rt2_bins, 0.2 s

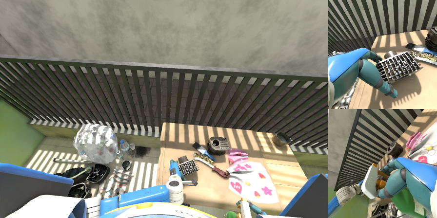R 145 -325 210, 22 97 5, 92 -19 -35, 55, tips 7 15 124, 22 85 126, 4 86 125. L 319 -81 92, 12 -41 -90, -88 -46 9, 96, tips 15 13 123, 21 -106 124, 4 -107 125. Base. Camera 128 2 885, 64 5 -77, 7 -100 0

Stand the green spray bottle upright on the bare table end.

0 139 95 131 128 128 99 148 127 128 129 128 128 128 128 128 128 121 135 149 128 128 128 0 128 128 128 128 128 128 128 128 128 128 128 128
